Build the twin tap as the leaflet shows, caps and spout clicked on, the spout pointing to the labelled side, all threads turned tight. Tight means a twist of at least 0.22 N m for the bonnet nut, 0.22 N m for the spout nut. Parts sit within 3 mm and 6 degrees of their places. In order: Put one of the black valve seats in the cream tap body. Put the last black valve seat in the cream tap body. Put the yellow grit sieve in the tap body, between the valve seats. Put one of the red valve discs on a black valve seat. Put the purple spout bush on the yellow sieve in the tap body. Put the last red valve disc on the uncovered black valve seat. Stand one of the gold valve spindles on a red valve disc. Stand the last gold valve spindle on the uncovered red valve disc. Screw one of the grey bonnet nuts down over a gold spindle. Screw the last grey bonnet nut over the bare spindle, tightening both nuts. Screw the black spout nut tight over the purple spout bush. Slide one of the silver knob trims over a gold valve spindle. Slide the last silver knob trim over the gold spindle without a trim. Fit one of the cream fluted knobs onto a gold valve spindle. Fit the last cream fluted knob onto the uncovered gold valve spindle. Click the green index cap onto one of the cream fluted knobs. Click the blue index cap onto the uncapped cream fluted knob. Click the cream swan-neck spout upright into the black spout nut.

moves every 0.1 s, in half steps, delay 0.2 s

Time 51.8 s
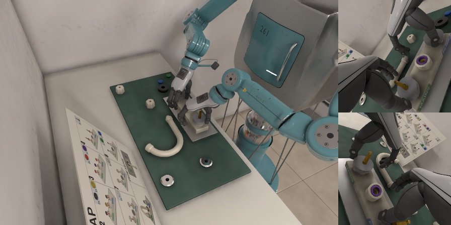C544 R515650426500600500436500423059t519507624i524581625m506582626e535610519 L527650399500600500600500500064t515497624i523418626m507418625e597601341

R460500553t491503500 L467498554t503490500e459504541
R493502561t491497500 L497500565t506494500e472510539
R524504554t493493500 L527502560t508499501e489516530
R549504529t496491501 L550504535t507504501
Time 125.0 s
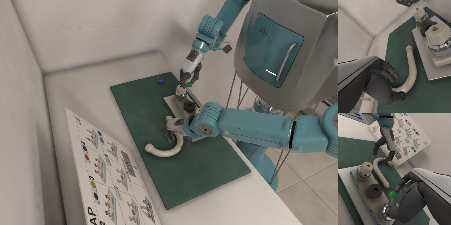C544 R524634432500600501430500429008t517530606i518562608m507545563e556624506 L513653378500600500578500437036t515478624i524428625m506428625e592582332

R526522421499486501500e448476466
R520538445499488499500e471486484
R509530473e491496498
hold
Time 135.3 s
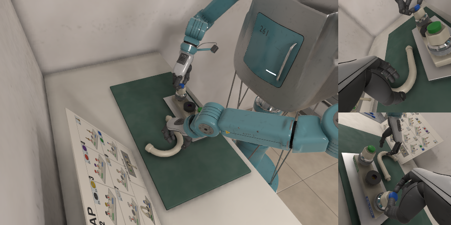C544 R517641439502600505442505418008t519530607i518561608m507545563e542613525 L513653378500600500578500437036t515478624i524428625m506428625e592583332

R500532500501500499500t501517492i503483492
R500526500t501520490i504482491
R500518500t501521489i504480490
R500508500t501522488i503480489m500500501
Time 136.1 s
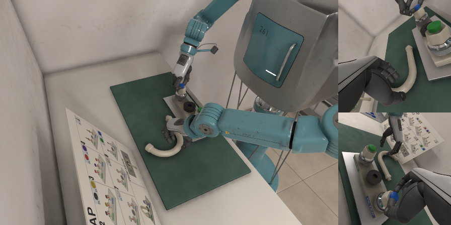C544 R517642439502600505443505418008t519529607i518561607m507545563e543613525 L513653378500600500578500437036t515478624i524428625m506428625e592583332

Rt501517491i503484492m500501499
Rt500512493i502488494m500501498
Rt500513493m500500499
Rt500515491i503486492
Rt500519490i503483490
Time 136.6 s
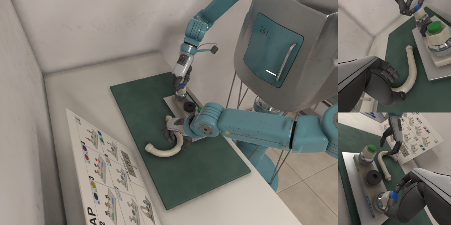C544 R517642439502600505443505418009t519530608i518561608m507546562e543613525 L513653378500600500578500437036t515478624i524428625m506428625e592583332

R499498501t500521488i504481488m500500501
R500496500t500522486i503480486
hold
hold
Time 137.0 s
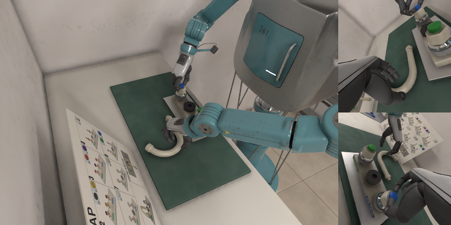C544 R517642439502600505442505418008t520530608i520561608m507545562e543613525 L513653378500600500578500437036t515478624i524428625m506428625e592583332

hold
R500498500t500512494i501489494
R500500500t500499500i500499500
Ri500501500
Rt500498500i500502500
Rt499497500i500503500
Rt499497500i500503500
R500502500t498494499i499506499m500499504
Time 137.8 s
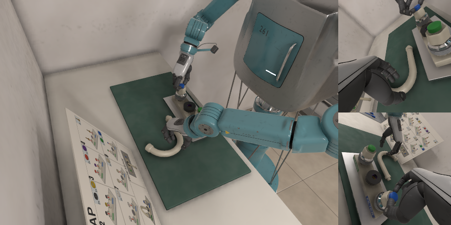C544 R517642439502600505442505418011t519528608i519562609m507545563e543613525 L513653378500600500578500437036t515478624i524428625m506428625e592583332

R499500501t499497499m500498507
R495488506t499500498i498503499m500498507
R485474513499502501500m500499507
R469468531499504501500m500500505
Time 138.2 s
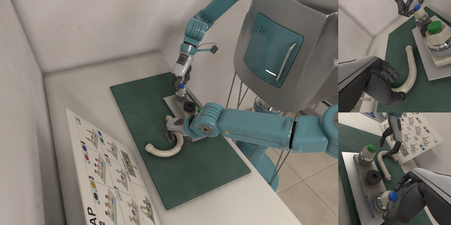C544 R517642439502600505442505418018t518523607i518568608m507544567e543613525 L513653378500600500578500437036t515478624i524428625m506428625e592583332

R453472549497508500500
R442476561497508500500
R438480562496508502500m500500501
R438484562496508502500
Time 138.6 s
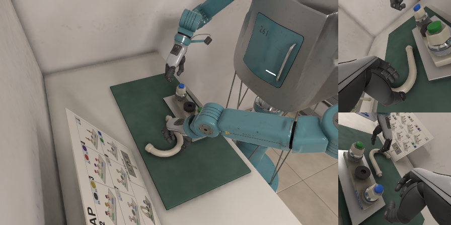C544 R509635447501600503439503421016t517525606i517568608m507543573e540608531 L513653378500600500578500437036t515478624i524428625m506428625e592583332

R438488562496508502500
R447496555497508500500
R458504543499506501500
R477504522
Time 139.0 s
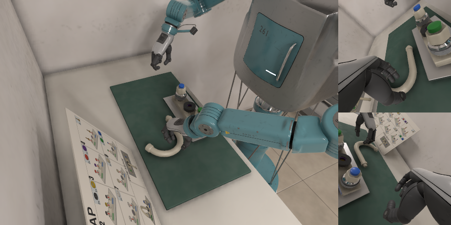C544 R498632459501600501435501424016t517525606i517568608m507543574e540599542 L513653378500600500578500437036t515478624i524428625m506428625e592583332

R493502507
R500500500
R500500500
L500502500
L499510501
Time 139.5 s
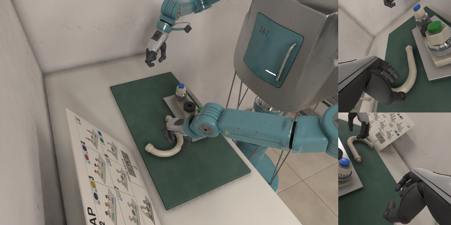C544 R492633464500600500433500425016t517525606i517568608m507543574e541596546 L513653378500600500578500437036t515478624i524428625m506428625e592583332

L500520503
L501526501
L501526501
L500524503
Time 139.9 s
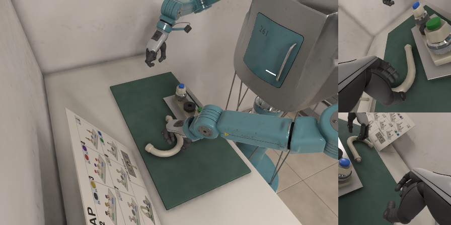C544 R492633464500600500433500425016t517525606i517568608m507543574e541596546 L513655378500600500578500437036t515478624i524428625m506428625e591584332

L499518501t500497500i500502500m500502500
L500512500t500495500i500505500m500505500e496500504
L500506500
L500502500t500496500i500505500m500505500
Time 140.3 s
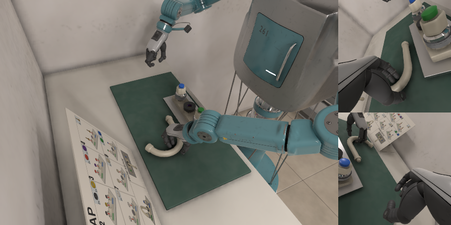C544 R492633464500600500433500425016t517525606i517568608m507543574e541596546 L513660379500600500578500437034t515477624i524429625m506429625e591586334

Lt500497500i500505500m500505500
Lt500497500i500505500
Lt500497500i500505500m500505500
Lt500501500i500500499m500505500
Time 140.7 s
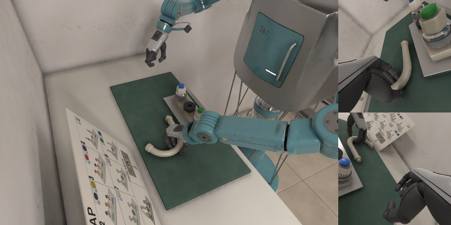C544 R492633464500600500433500425016t517525606i517568608m507543574e541596546 L513661379500600500578500437024t515473624i524434625m506434625e591586334

Lt500492498i499504499m500503499
Lt502481494i499508497m500506496
Lt503473490i498512496m499509494
Lt502475491m499510495
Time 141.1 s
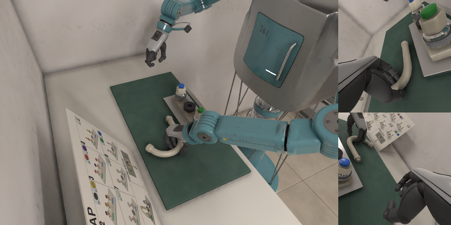C544 R492633464500600500433500425016t517525606i517568608m507543574e541596546 L513661379500600500578500437021t515473624i523437625m506438625e591586334

L500498500i498513496m499511496
L500488500
L503478500500498500500
L517474496500488500500
L534478496500476500500
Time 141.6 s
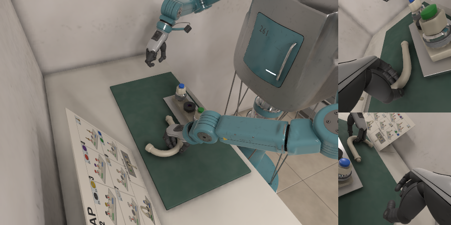C544 R492633464500600500433500425016t517525606i517568608m507543574e541596546 L513660379500600500578500437018t515470624i523437625m506437625e591585334

L545484495500466500500
L551490495500462500500
L552492493500462500500
L551494492500462500500
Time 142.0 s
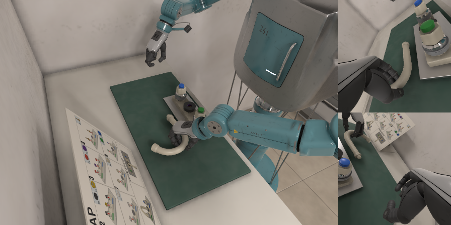C544 R492633464500600500433500425016t517525606i517568608m507543574e541596546 L518656378500600500585500447018t515470623i523438625m506437625e597584329

L552496493500462500500
L552496493500462500500
L552496493501462501500
L553496492501462501500
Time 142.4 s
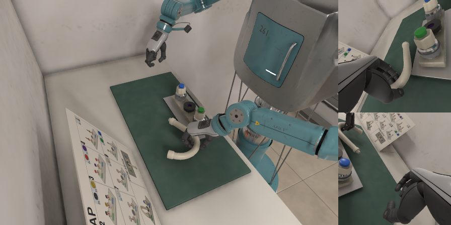C544 R492633464500600500433500425016t517525606i517568608m507543574e541596546 L531654376500600499597500476018t515470623i523438625m506437625e609589326

L553498492500462500500e535512497
L552500493501462499500
L552500493501462499500
L552500493500462500500
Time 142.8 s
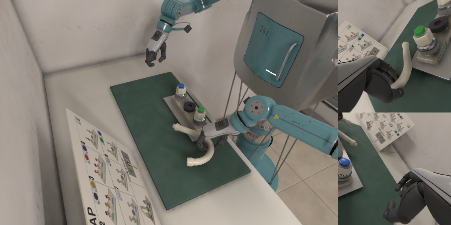C544 R492633464500600500433500425016t517525606i517568608m507543574e541596546 L542653375499600500600501504018t515470623i523438625m506437625e619592325

L553502492499462499500
L552504493499464499500
L544506494500468500500
L535508497500474500500
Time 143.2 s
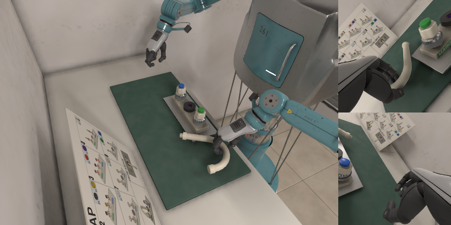C544 R492633464500600500433500425016t517525606i517568608m507543574e541596546 L553653373500600500595500532018t515470623i523438625m506437625e625596326

L527508497500480500500
L518506498499486499500
hold
hold
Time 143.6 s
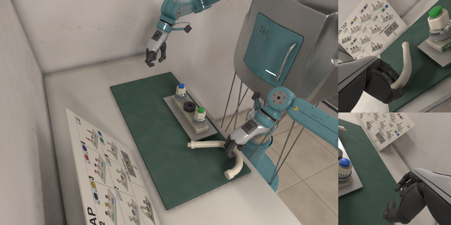C544 R492633464500600500433500425016t517525606i517568608m507543574e541596546 L561655372499600500587500549018t515470623i523438625m506437625e630599328

L501500501
hold
L500502500501500501500
L500510500503500503500
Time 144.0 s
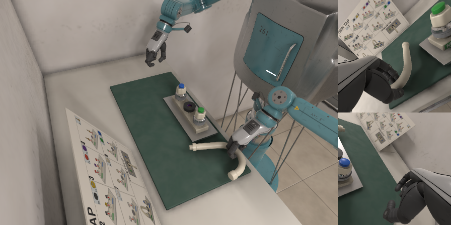C544 R492633464500600500433500425016t517525606i517568608m507543574e541596546 L562655372500600500585500553018t515470623i523438625m506437625e630600329

L501518499505500507500
L501522499506500508500
L501522499506500508500t502483495i499510497m499509497e513496498
L500520500503500506500t501494499i500503499m500503499e506498500
